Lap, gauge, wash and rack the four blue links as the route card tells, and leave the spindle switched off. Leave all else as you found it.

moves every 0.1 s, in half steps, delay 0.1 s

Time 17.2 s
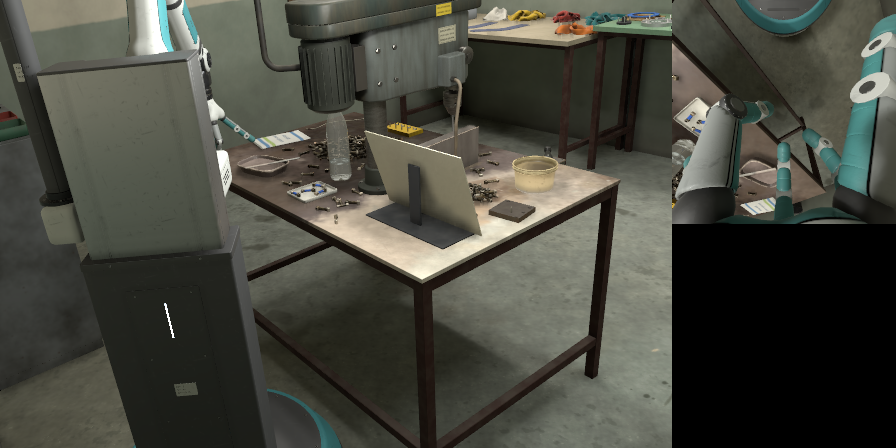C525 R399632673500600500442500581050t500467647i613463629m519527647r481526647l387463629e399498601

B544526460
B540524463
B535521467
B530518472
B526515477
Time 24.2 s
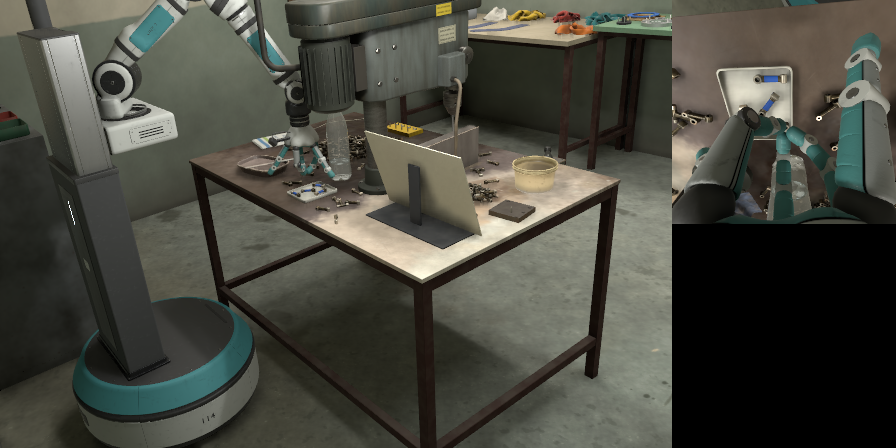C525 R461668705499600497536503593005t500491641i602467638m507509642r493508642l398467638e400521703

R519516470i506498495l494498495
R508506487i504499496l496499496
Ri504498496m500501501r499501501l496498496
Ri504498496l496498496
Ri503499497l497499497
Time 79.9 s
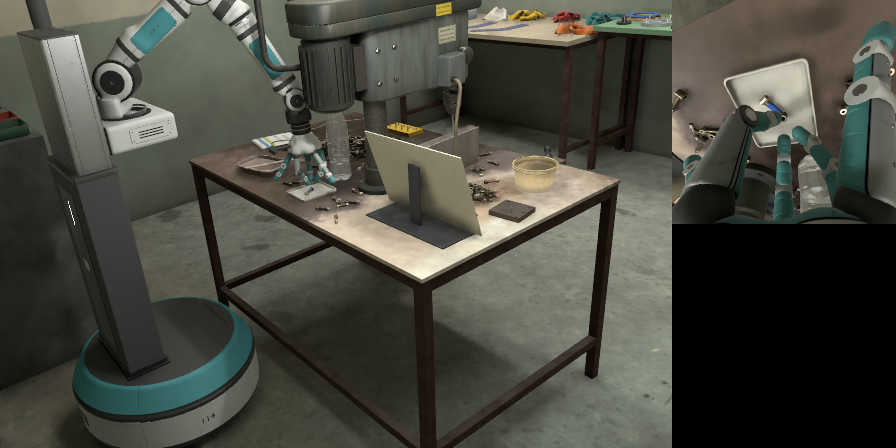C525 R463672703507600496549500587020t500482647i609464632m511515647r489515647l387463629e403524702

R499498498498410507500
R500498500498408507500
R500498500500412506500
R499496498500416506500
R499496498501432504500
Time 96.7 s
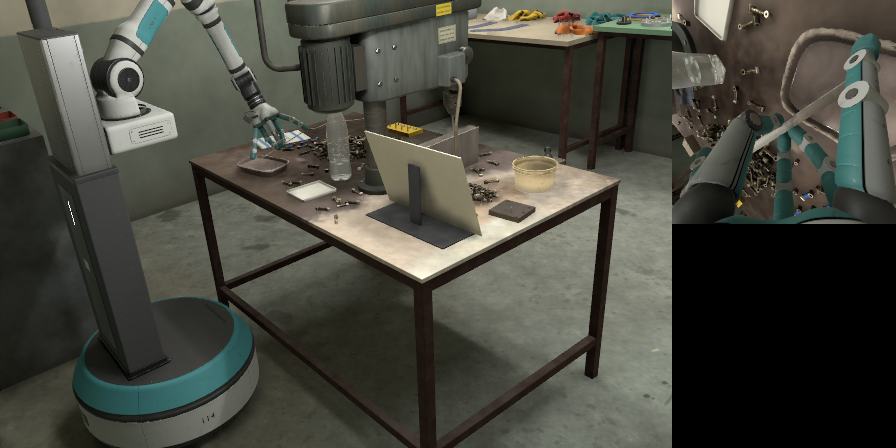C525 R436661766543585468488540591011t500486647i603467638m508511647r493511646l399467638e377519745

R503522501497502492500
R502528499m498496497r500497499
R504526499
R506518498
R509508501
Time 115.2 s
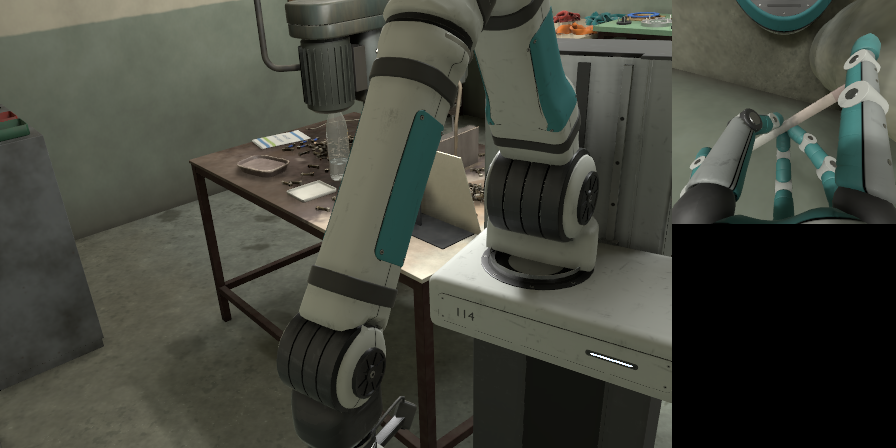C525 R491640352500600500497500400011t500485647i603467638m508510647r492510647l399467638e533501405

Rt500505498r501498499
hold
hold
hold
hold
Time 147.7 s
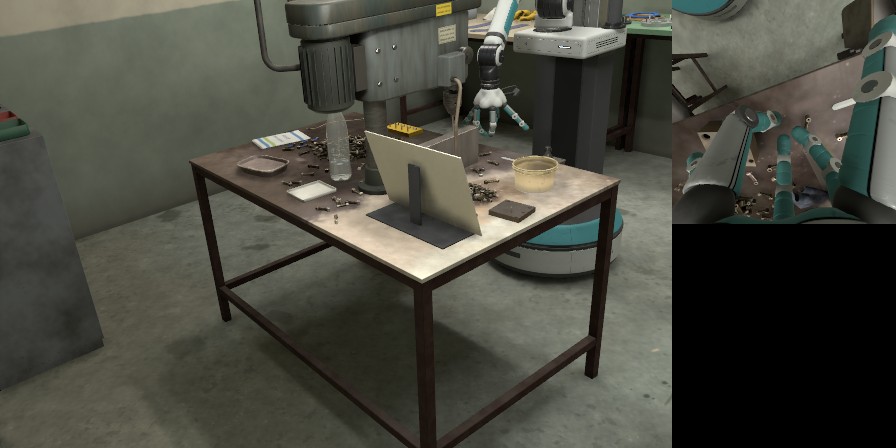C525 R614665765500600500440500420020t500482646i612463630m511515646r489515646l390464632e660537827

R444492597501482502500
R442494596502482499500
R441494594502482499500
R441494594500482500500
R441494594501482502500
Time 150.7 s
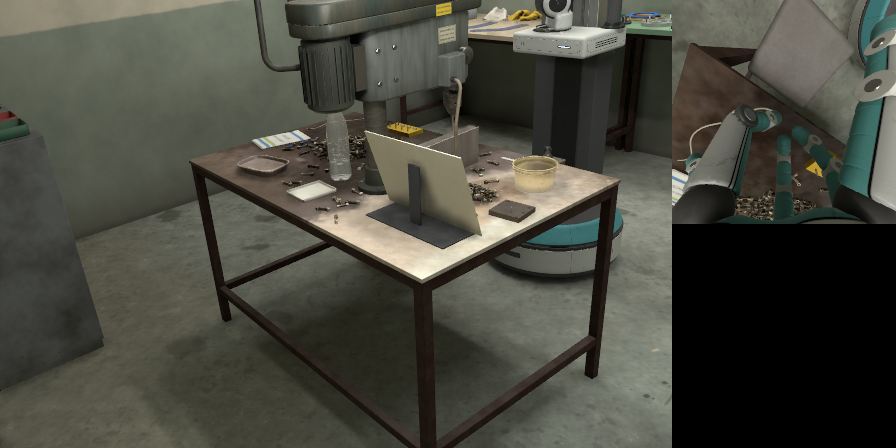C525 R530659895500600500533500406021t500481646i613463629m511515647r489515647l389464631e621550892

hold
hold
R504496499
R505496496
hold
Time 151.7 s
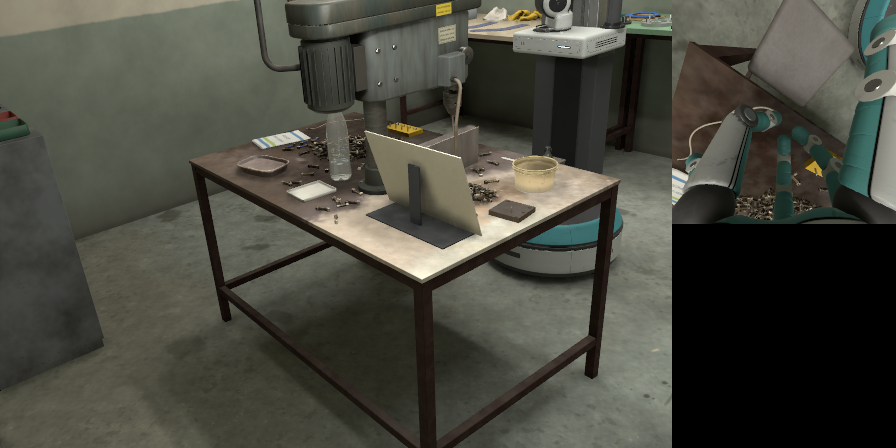C525 R530659894500600500533500406021t500481646i613463629m511515647r489515647l389464631e621550892

B519504499
B524506499
B530507499
B535508500
B539509499
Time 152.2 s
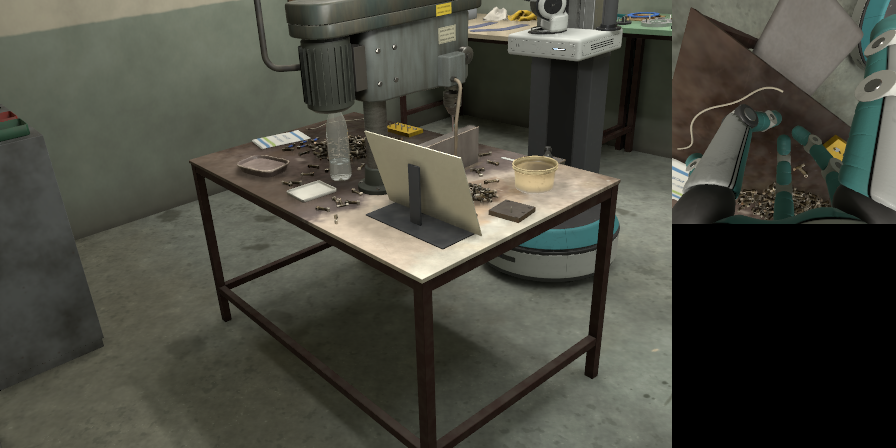C525 R523659886500600500533500406021t500481646i613463629m511515647r489515647l389464631e614550884

B543510499
B546511499
B549512499
B551512499
B552512499
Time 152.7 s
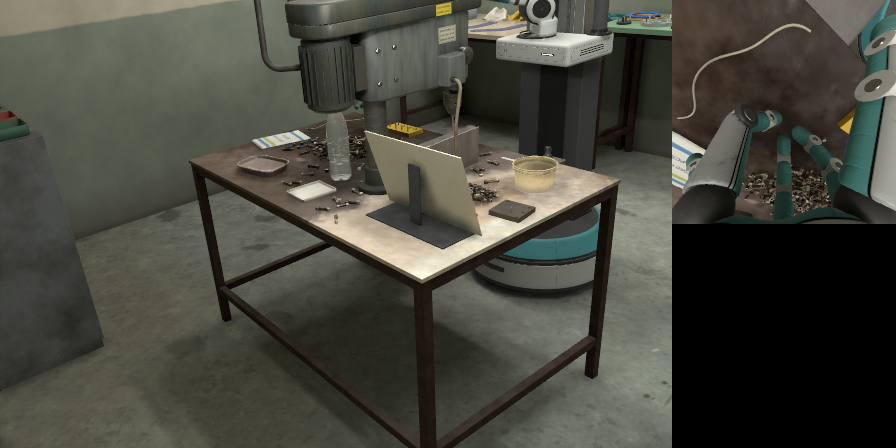C525 R505659865500600500532500405021t500481646i613463629m511515647r489515647l389464631e598550865

B552512499
B551512499
B549511499
B547511499
B544510499
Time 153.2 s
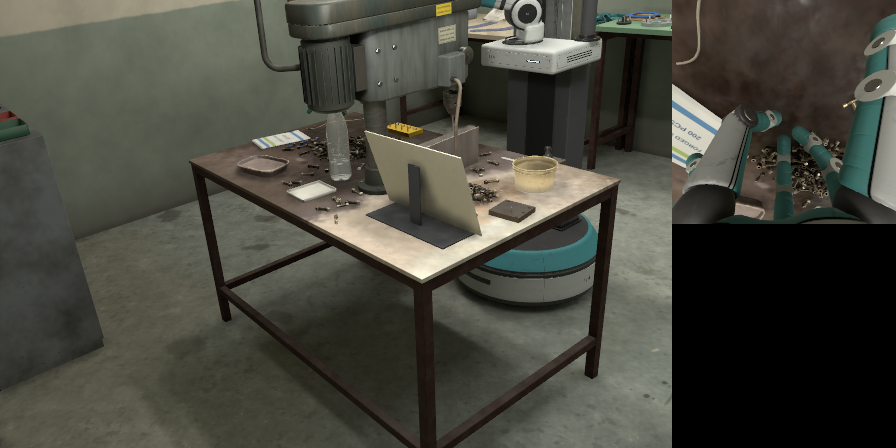C525 R486659844500600500532500405021t500481646i613463629m511515647r489515647l389464631e579550843

B541509499
B537508499
B531508499
B525506500
B520505500
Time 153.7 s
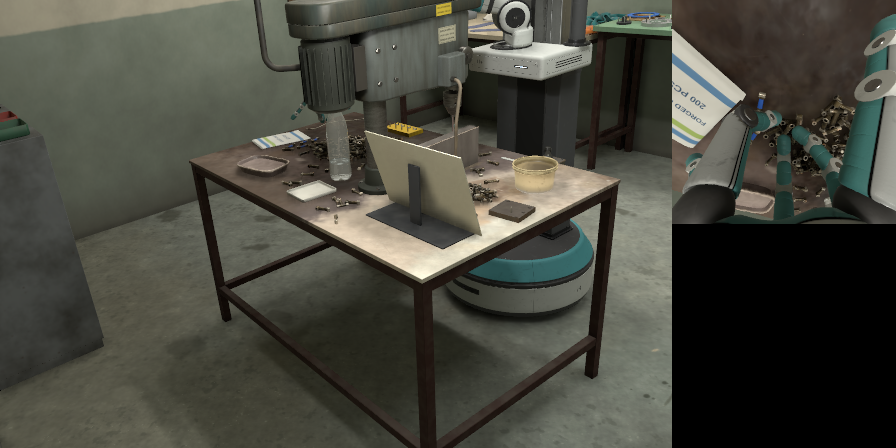C525 R473659830500600500532500405021t500481646i613463629m511515647r489515647l389464631e564550827

B514503500
B508502499
B505500500
B511498501
B522495502
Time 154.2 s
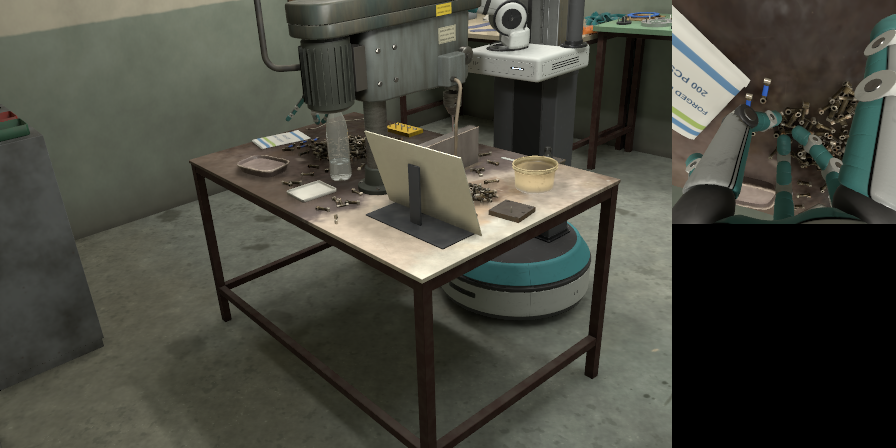C525 R468659824500600500532500405021t500481646i613463629m511515647r489515647l389464631e560549821

B532493502
B536492503
B533493503
B524495502
B511498501
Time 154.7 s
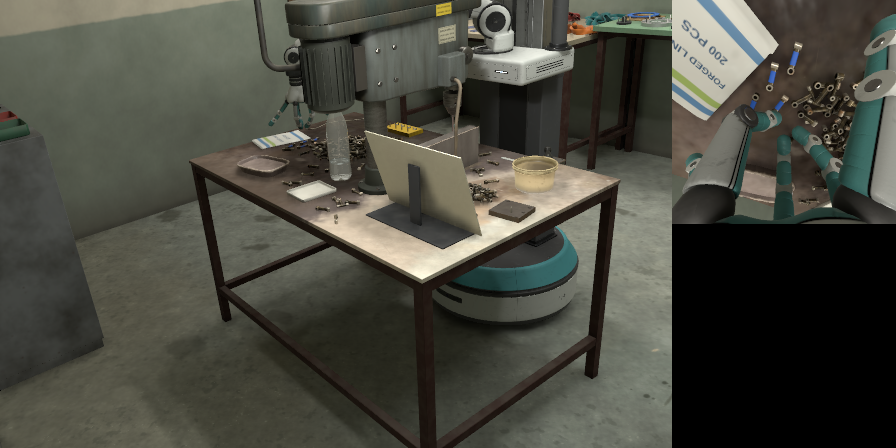C525 R452660815500600500533500406021t500481646i613463629m511515647r489515647l389464631e545550814

hold
hold
hold
hold
hold
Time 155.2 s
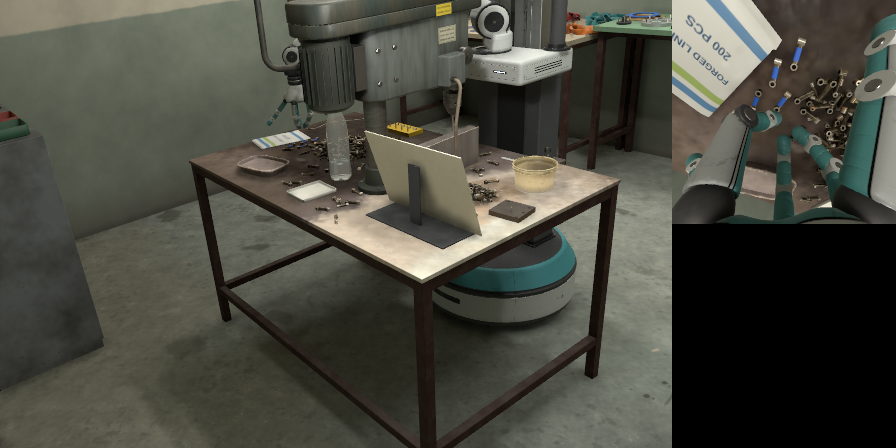C525 R452659815500600500533500406021t500481646i613463629m511515647r489515647l389464631e542550812

hold
hold
R499510498
R494524496
R489542493
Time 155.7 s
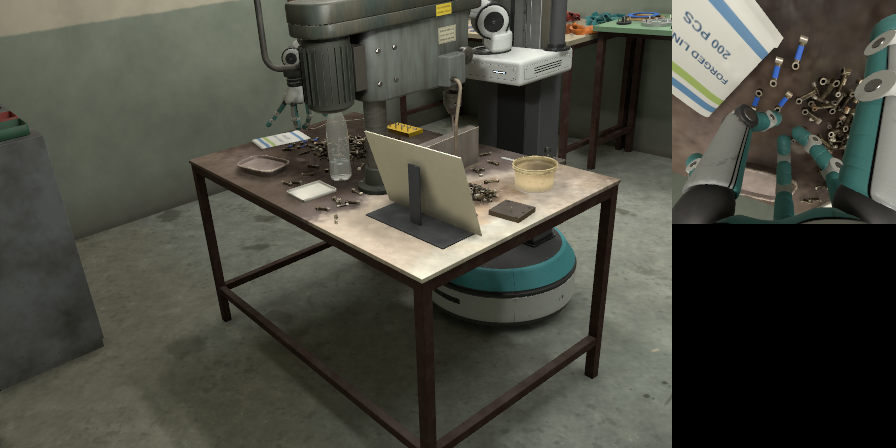C525 R451660814500600500533500406021t500481646i613463629m511515647r489515647l389464631e542551812

R485550493
R487546494
R492530496
R497512499
hold
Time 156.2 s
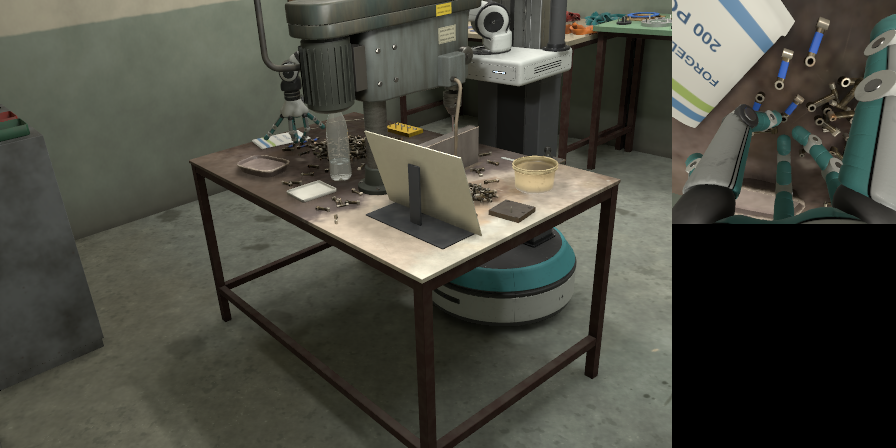C525 R447672813500600500533500406021t500481646i613463629m511515647r489515647l389464631e538563811

hold
hold
R502506499
R504516499
R504524499
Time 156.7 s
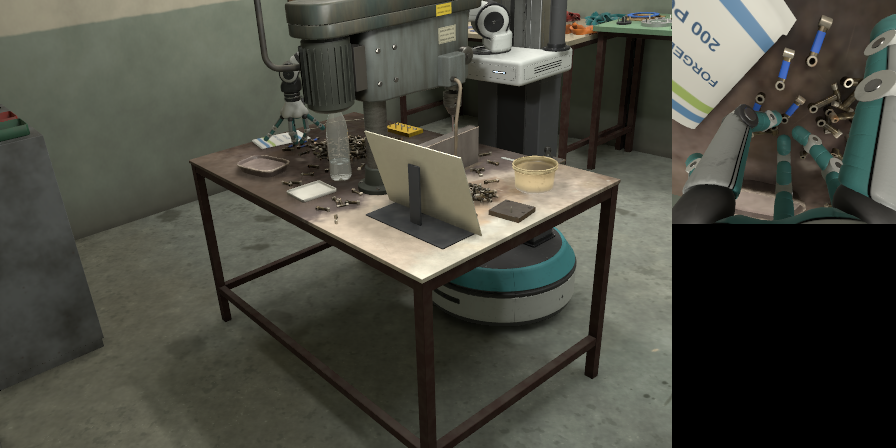C525 R447673813500600500533500406021t500481646i613463629m511515647r489515647l389464631e538564811

R502526499
R502520499
R504512499
R502504499
hold
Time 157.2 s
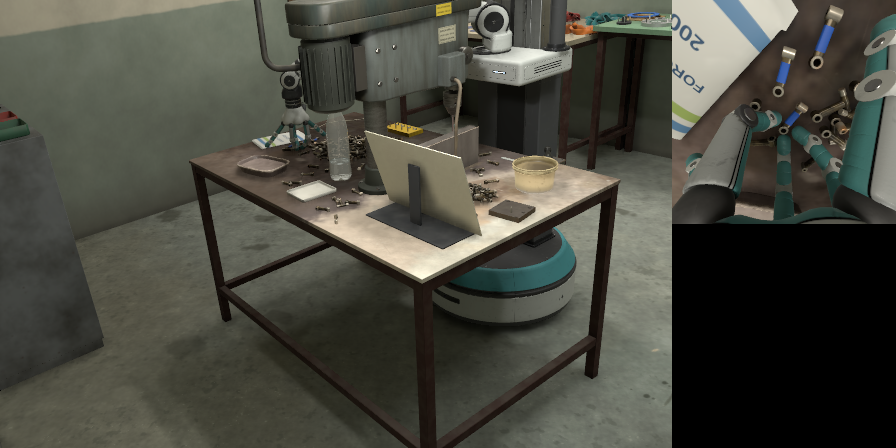C525 R447679813500600500533500406020t500482646i613463629m511515646r489515646l389464631e538568811

hold
Rt500501500m499499500r501499500
Rt500504500m497497500r502497500
hold
Rt500504500m497497500r502497500
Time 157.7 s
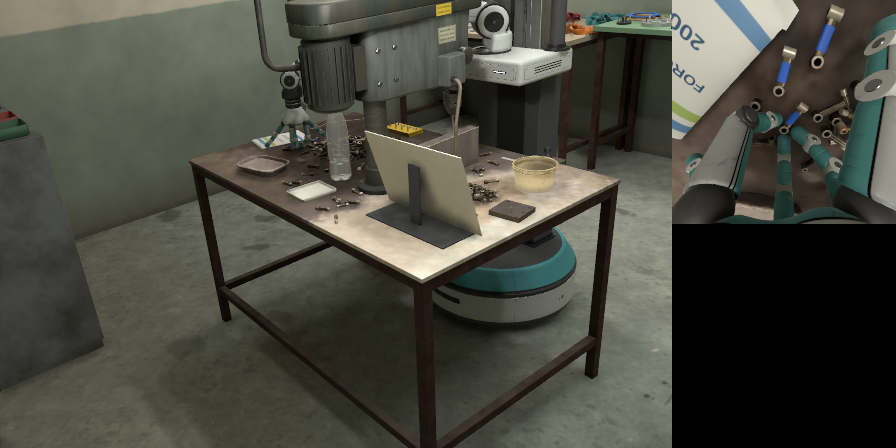C525 R447679813500600500533500406016t500484646i613463629m510513646r491513646l389464631e537568811

Rt500504500m497497500r502497500
Rt500504500m498497500r502497500
Rt500504500m498497500r502497500
Rt500501499m499499499r501499499
Rt500505497i497501503m497496497r503496497l500501500
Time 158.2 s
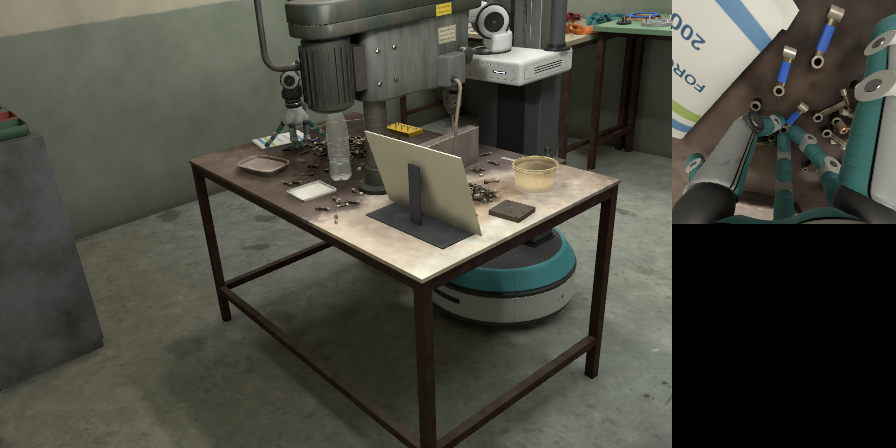C525 R447678813500600500533500406009t500488647i613463629m507510647r492510647l389464631e537568811

Rt500509494i494502505m495493495r505493495l503501503
Rt500510494i494502505m495492495r505493495l506502505
Ri494502505l507502505
Ri494502505l506502505
Ri494502505l506502504
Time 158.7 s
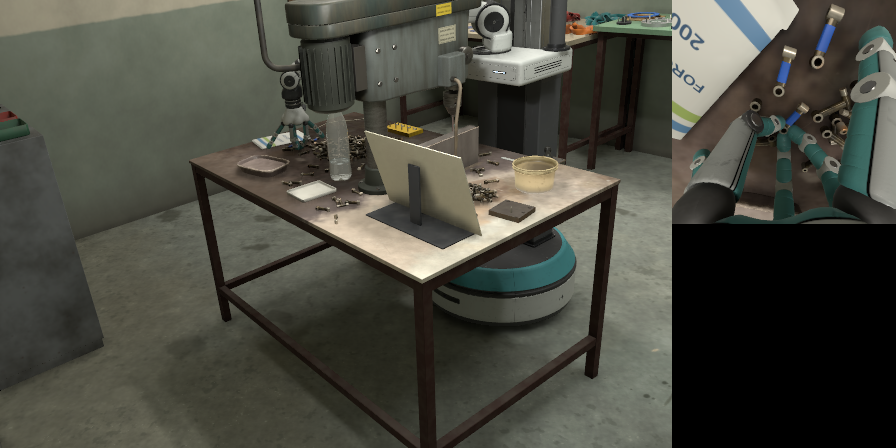C525 R447679813500600500533500406007t500489646i606465635m507509646r493509646l396466637e537568811

Ri494502504l506502504
R504500501i494502504
R504492501i494502504l505502503
R508480504i493502504l505502503
R518468515
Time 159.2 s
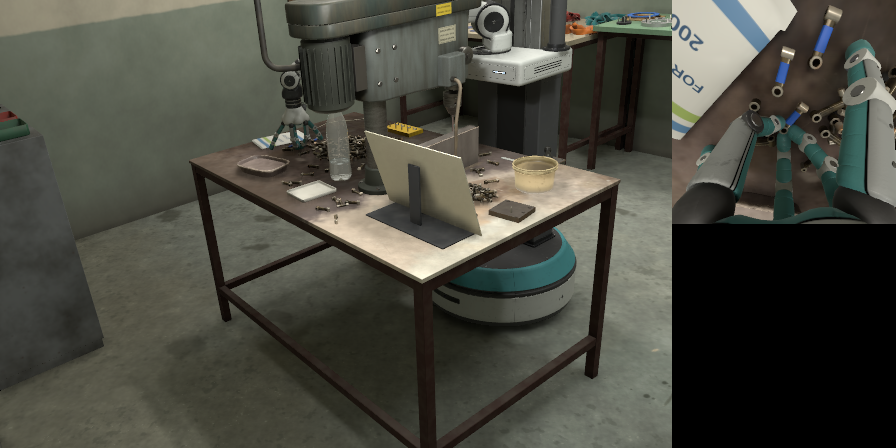C525 R447679813500600500533500406007t500489646i598468641m507509646r493509646l403468641e538568811

R536464530
R557468548i497501501m494493495l503501501
R574476563
R583480571i497501501
R586482572r505494496l503501501
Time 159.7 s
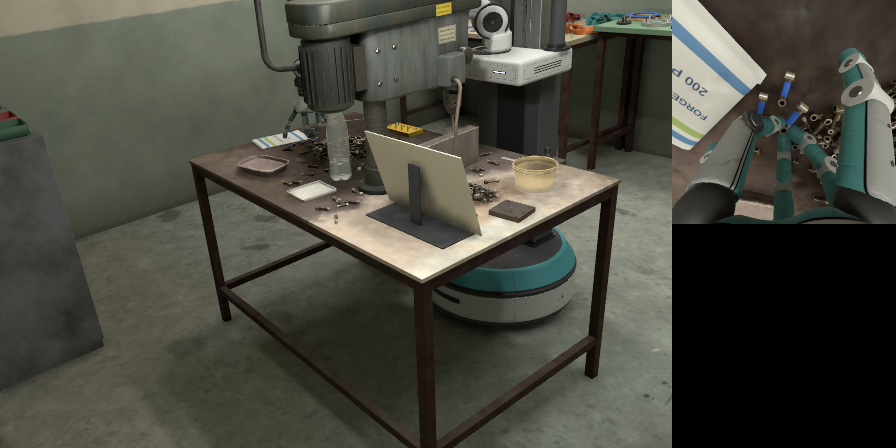C525 R461671825499600500533500406007t500489646i591470644m507509646r493509646l409471644e542550817

R586482572
R584482573
R584486573
R586492572
R586500572500498500500
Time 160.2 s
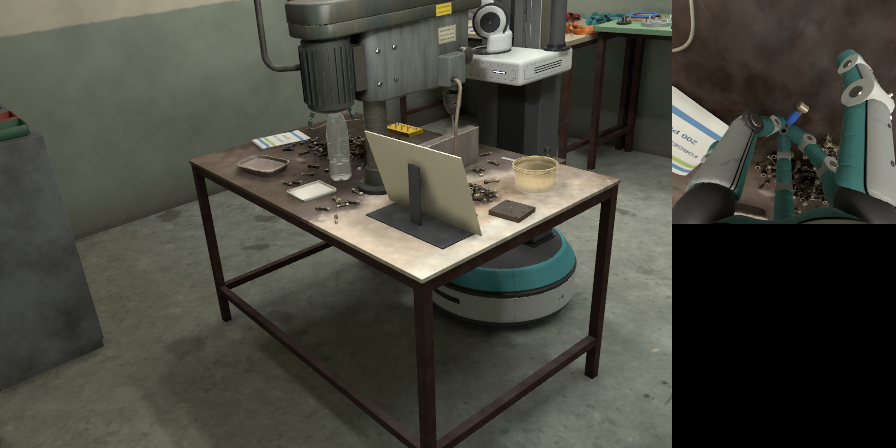C525 R484667845499600500533500406007t500489646i590471645m507509646r493510646l411471645e553533827

R586506572
R586508572
R586508572
R586510572
R584510573
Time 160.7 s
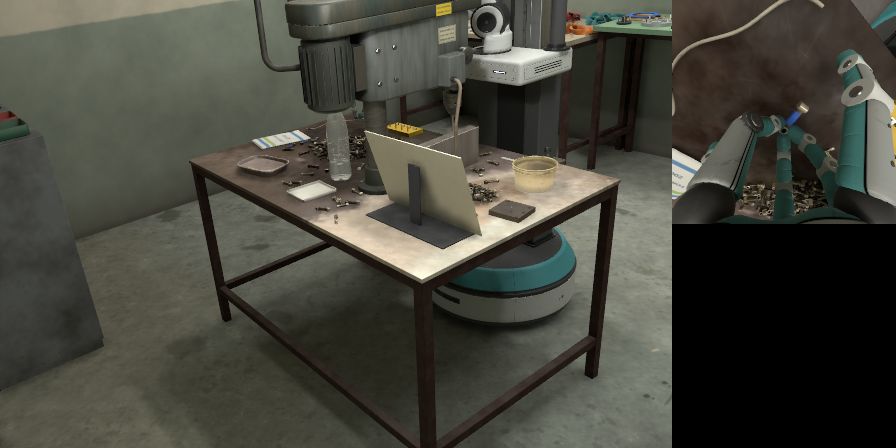C525 R508669866499600499534500406007t500489646i590471645m507509646r493510646l411471645e562525839

R581510570
R576510563
R558506546
R536502530
R517500513
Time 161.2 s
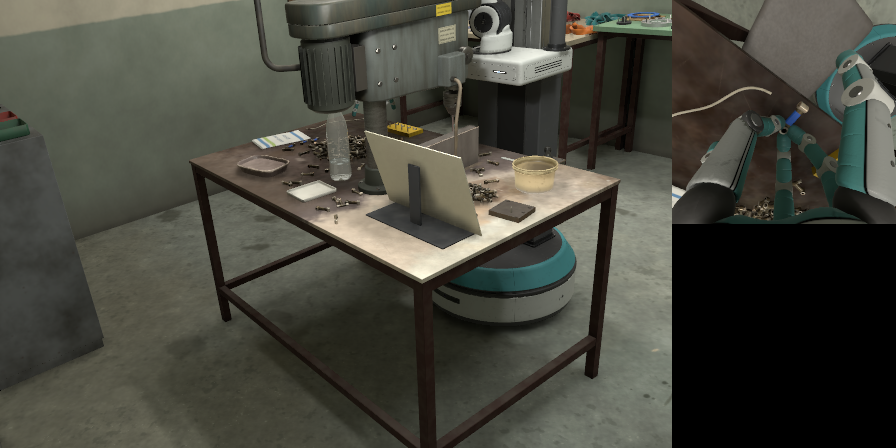C525 R526672882499600499534500406007t500489646i590471645m507509646r493510646l411471645e570523850

hold
hold
hold
hold
hold
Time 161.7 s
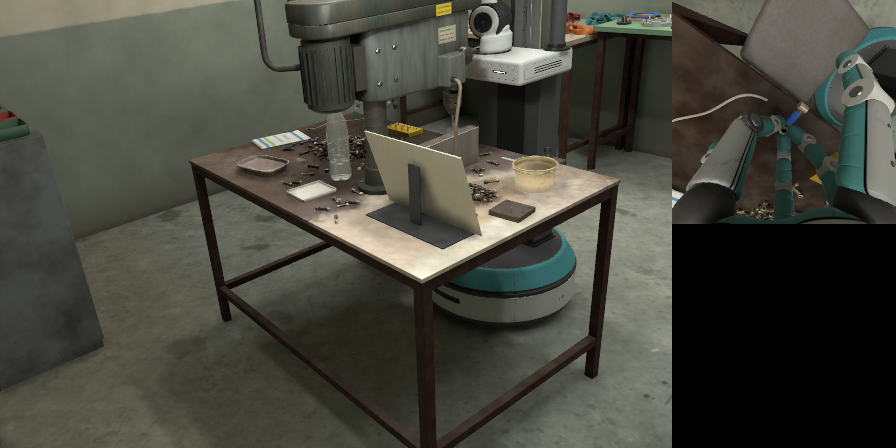C525 R528672883499600500534500406007t500489646i590471645m507509646r493510646l411471645e571523851

R502506499
R502514499
R504520501
R504522501
R502520499
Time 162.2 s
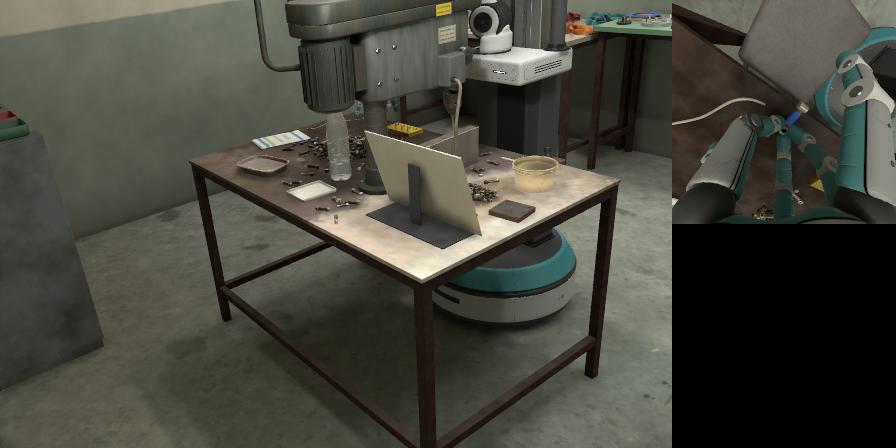C525 R528676883500600500534500406007t500489646i590471645m507509646r493510646l411471645e570525852

R499514498
R499506498
R502502499t500507497m496495497r505495497
Rt500502499m499498499r502498499
Rt500499500m501500500r500501500
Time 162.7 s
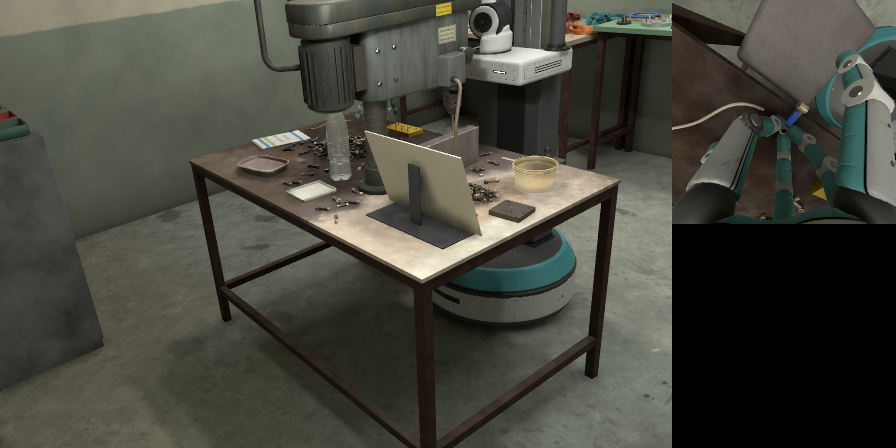C525 R528679883499600500534500406007t500489646i590471645m507509646r493510646l411471645e569528853

R502500499
Rt500499500m501501500r499501500
Rt500499500
Rt500497500i502500499m502503500r498503500l498499499
Rt500495500m503504500r497504500
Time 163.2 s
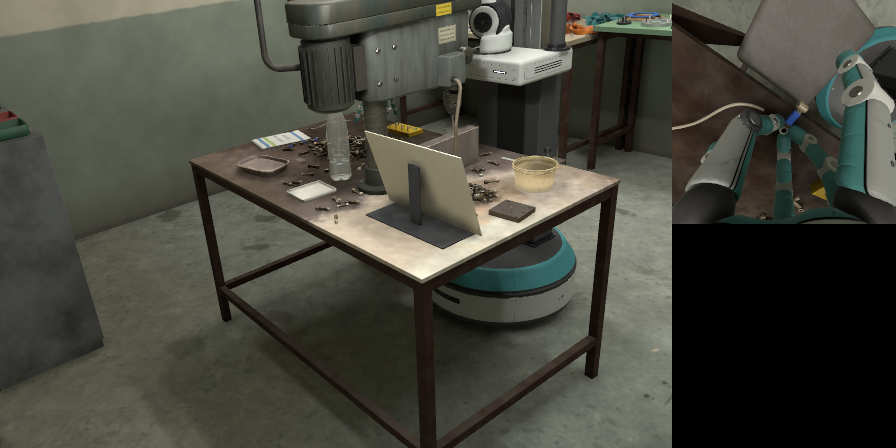C525 R528679884499600500534500406010t500487646i590471645m508510646r492511646l411471645e569528853

Rt500495500m503505500r497504500
Rt500496500m503504500
Rt500497500m501502500r499501500
Rm500500501
Ri521493485m501501501r500501501l478493485
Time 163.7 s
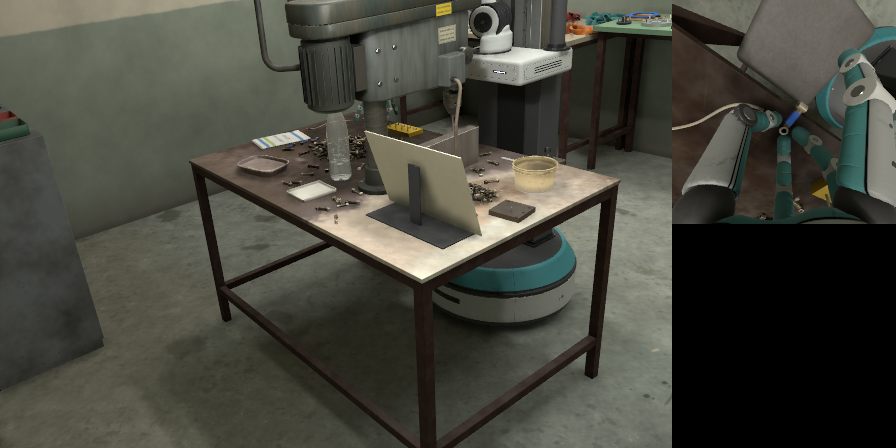C525 R528679884499600500534500406020t500482645i591471644m511515645r489514646l409471644e569528853

Rt500503499i519493487m499498499r502498499l480493487
Rt500508497i510496494m497496497r504495497l489497493
Rt500509496i497501502m496494496r505494496l506502504
Rl506502505
Rt500501500i494502504m500499500r500499500l506502504
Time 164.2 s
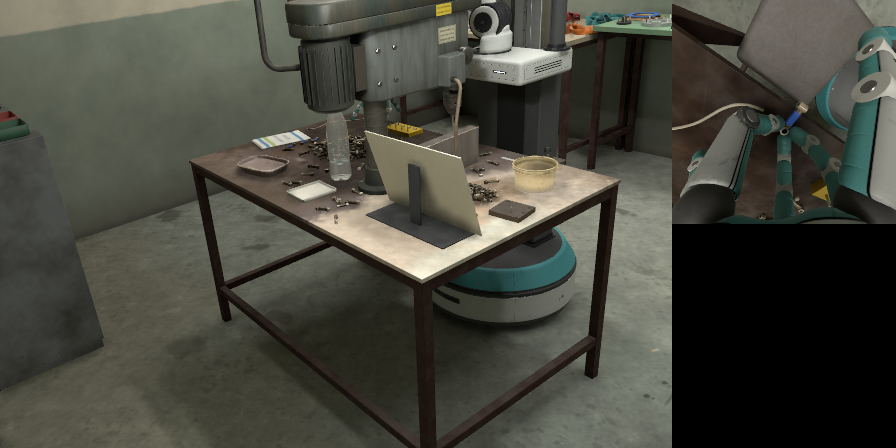C525 R528679884499600500534500406010t500487643i606465634m508511643r492511644l394466635e569528853

Rt500498501i494502504m501501501r499501501l506502504
Rl507502504
Rt500499501i496501503l507502504
Rt500499501i497501502m500501501l504501502
Rt500495503i512496491m502504503r497504503l487496491
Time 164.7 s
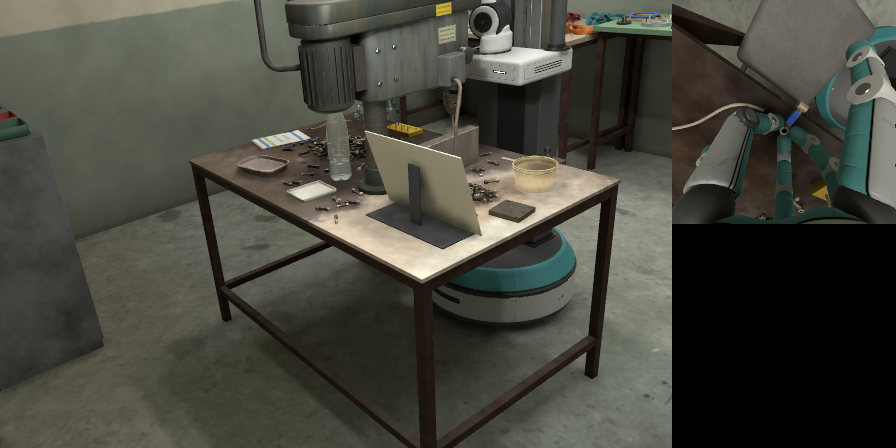C525 R528679884499600500534500406012t500486644i598468640m509511644r492511644l405469642e569528853

R501490497l486496491
R499480496500498500500r498503502l487496491
R488472489i506498496l491497493
R471472478500496500500i503499498
R451480462500494500500i503499498
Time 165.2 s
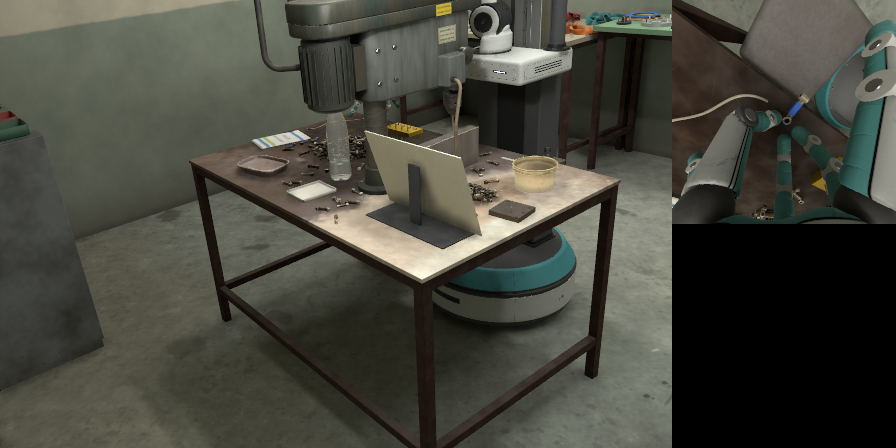C525 R526675882499600500535500406020t500481647i611464631m510515647r490515647l389464631e569525851

R432488449500492500500
R423494442500490500500
R418496439500490500500
R419498437500490500500
R419498437500490500500
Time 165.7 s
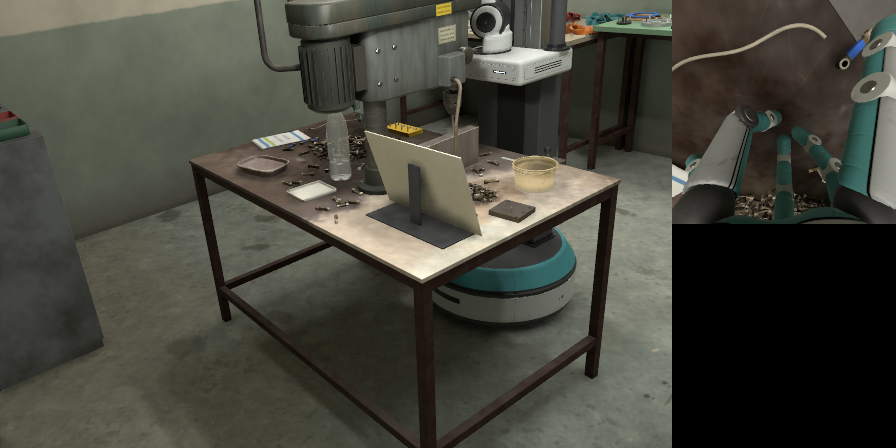C525 R506672867500600500543500410021t500481647i613463629m510515647r489515647l388464631e562527842

R419498437500490500500
R417496437499490503500
R418496439499490503500
R418498439500492500500
R420498439500490500500
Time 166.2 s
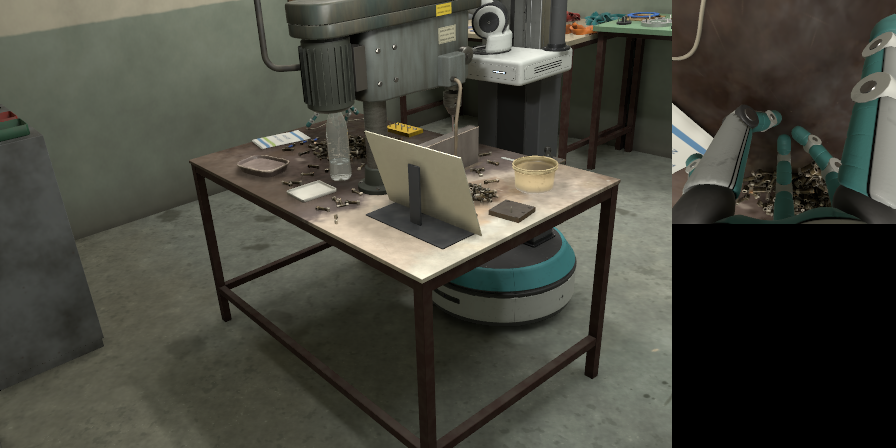C525 R485672852500600500550500414021t500481647i613463629m510515647r489515647l389464631e552535832

R420496439499490503500
R420496439499490503500
R420496439499490503500
R423498442501490502500
R431498447500492500500
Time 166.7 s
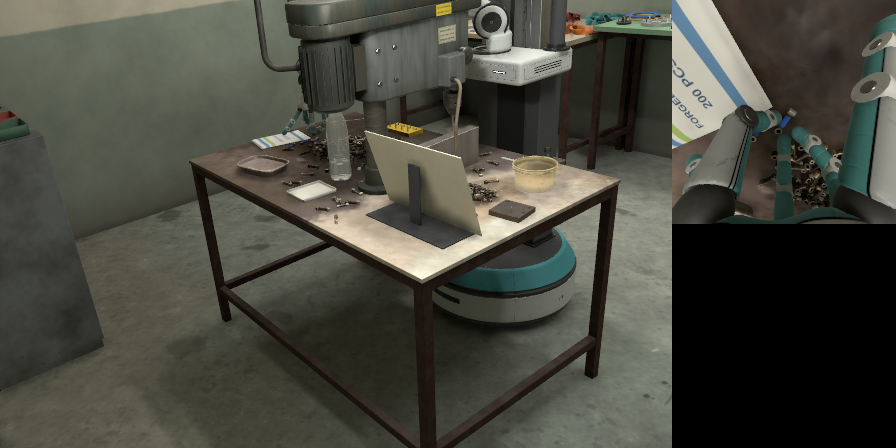C525 R460672833500600500559500419021t500481647i613463629m510515647r489515647l389464631e543549822

R450498460498494501500
R468496475499496503500
R486496490
hold
hold
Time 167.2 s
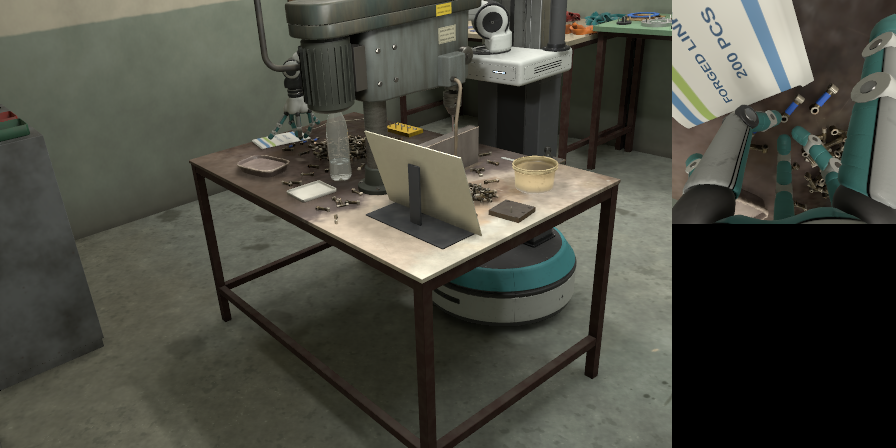C525 R449672825500600500562500422021t500481647i613463629m510515647r489515647l389464631e539561817

hold
hold
R502506499
R503514501
R503524501
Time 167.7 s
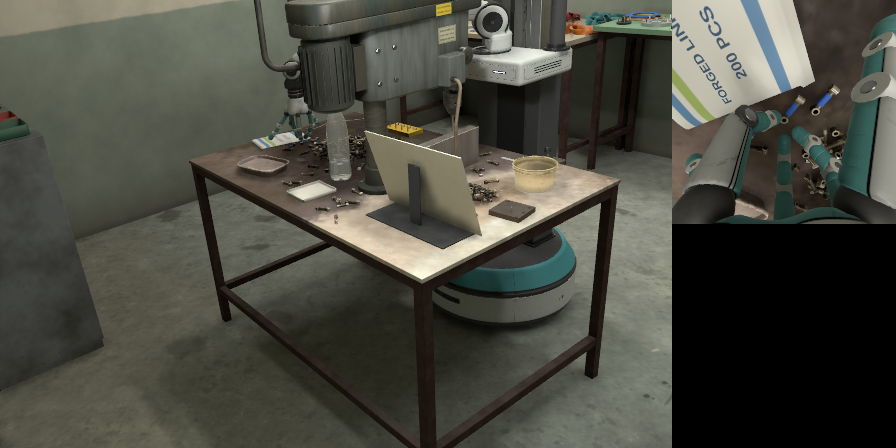C525 R449673825500600500562500422021t500481647i613463629m510515647r489515647l389464631e539561817

R502526499
R502520499
R502512499
hold
R504502499500498500500
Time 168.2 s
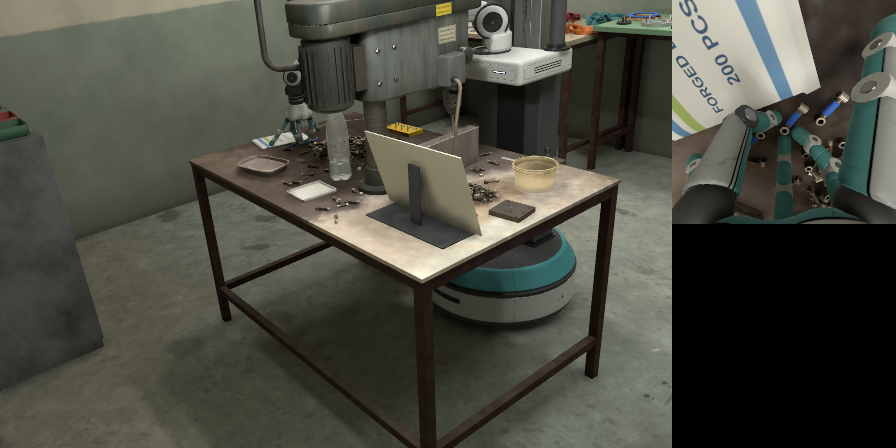C525 R449679825500600500562500422020t500482647i613463629m510515647r490515647l389464631e538566818

Rt500502500m499498500r501498500
Rt500505500m497496500r503496500
hold
Rt500505500m497496500r503496500
Rt500505500m497496500r503496500
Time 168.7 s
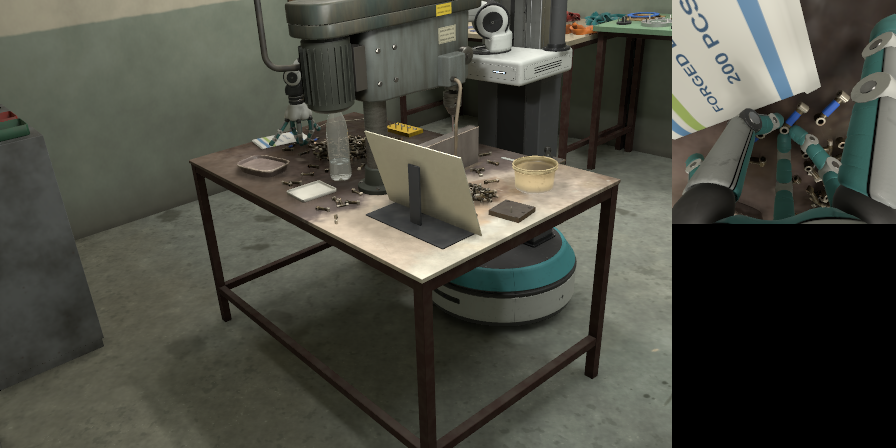C525 R449679825500600500563500422012t500486647i613463629m508511647r492511647l389464631e538566818

Rt500505500m497496500r503496500
Rt500502499m499498499r501498499
Rt500506496i498501502m497495496r503495496l501500500
Rt500510493i495502505m495493494r505492494l504501503
Rt500511493i493502506m494492494r506492494l506502505
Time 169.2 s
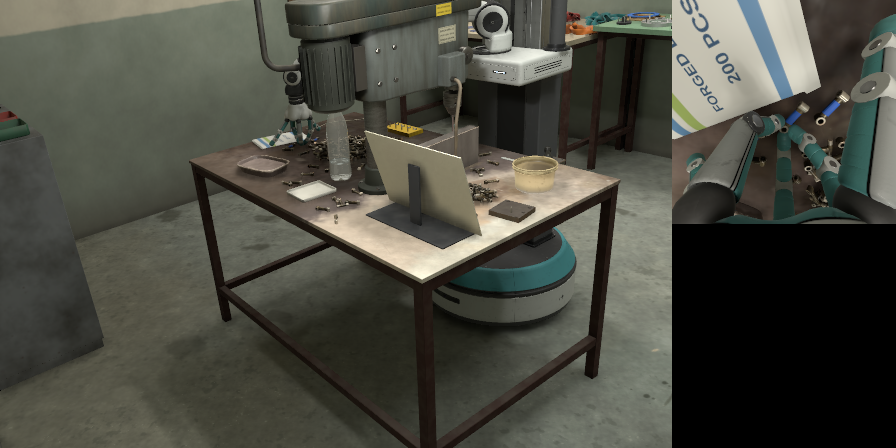C525 R449679825500600500563500422008t500488647i612464630m507510647r493509647l390464632e538566818

R504502501i494502505l506502504
Rt500510494i494502505l504501503
Ri494502505
Ri494502505m495493495
Rl499500499
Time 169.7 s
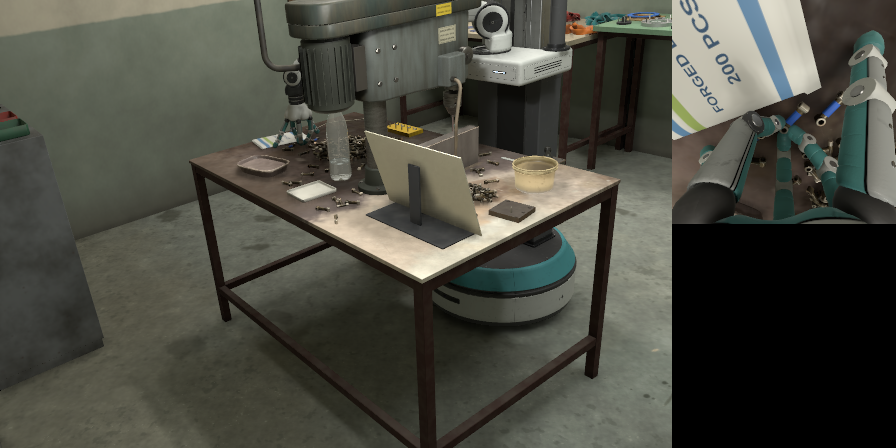C525 R449679825500600500563500422007t500489646i603466638m507509646r493509646l401468641e538566818

hold
R504494501
R507484502
R519470506500502500500
R536462513500506500500
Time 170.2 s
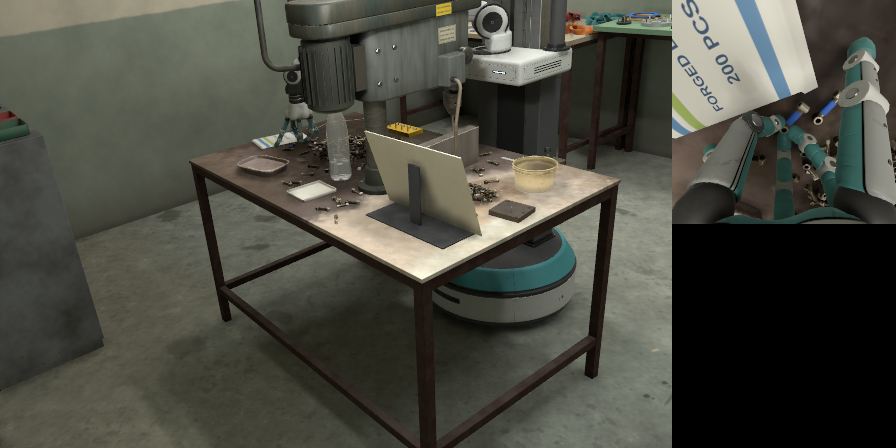C525 R450677825500600500563500422007t500489646i600468640m507509646r494509646l404469643e538565818

R560464526500508500500
R580472536500510500500
R589476544500514500500
R592480547500516500500
R591482551500518500500
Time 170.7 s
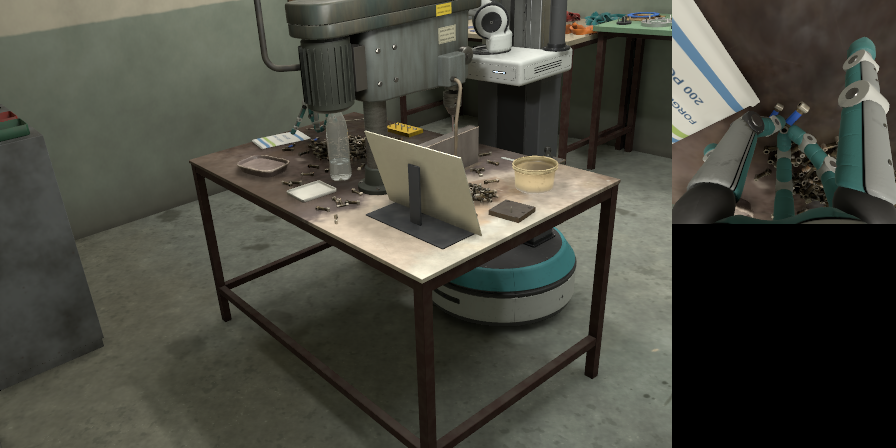C525 R469669835499600500555500416007t500489646i600468640m507509646r494509646l404469643e546543822

R589486556501518497500
R588490559501514497500
R588494559499510498500
R589498556500508500500
R590504554502508499500
